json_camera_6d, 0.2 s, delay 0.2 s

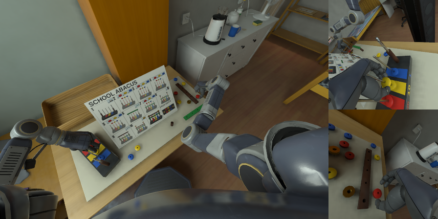R 239 -108 829, 0 54 84, -18 -83 53, 42, tips 15 19 124, 24 75 126, 6 75 126, -10 40 66, -22 39 60. L -353 192 578, 0 54 84, -100 4 -2, 22, tips 15 -28 124, 24 -65 125, 7 -65 125, -10 -43 56, -22 -41 51. Base. Head -11 57. Camera 690, 0 -54 -84
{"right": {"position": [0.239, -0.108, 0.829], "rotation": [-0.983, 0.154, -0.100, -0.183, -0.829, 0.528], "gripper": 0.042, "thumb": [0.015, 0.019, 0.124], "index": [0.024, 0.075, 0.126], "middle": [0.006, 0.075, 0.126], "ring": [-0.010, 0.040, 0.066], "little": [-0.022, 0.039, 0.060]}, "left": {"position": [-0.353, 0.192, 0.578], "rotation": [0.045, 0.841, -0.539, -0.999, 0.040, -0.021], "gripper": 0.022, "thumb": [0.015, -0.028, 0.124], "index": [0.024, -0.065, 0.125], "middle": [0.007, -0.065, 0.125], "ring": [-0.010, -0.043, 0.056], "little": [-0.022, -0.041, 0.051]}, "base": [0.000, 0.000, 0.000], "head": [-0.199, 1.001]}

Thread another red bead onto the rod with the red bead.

{"right": {"position": [0.239, -0.108, 0.829], "rotation": [-0.983, 0.153, -0.101, -0.183, -0.829, 0.528], "gripper": 0.042, "thumb": [0.015, 0.018, 0.124], "index": [0.024, 0.075, 0.126], "middle": [0.006, 0.075, 0.126], "ring": [-0.010, 0.041, 0.066], "little": [-0.021, 0.039, 0.060]}, "left": {"position": [-0.352, 0.195, 0.582], "rotation": [0.045, 0.841, -0.538, -0.999, 0.039, -0.023], "gripper": 0.007, "thumb": [0.017, -0.044, 0.120], "index": [0.023, -0.058, 0.123], "middle": [0.006, -0.057, 0.122], "ring": [-0.011, -0.043, 0.056], "little": [-0.021, -0.041, 0.051]}, "base": [0.000, 0.000, 0.000], "head": [-0.202, 1.001]}
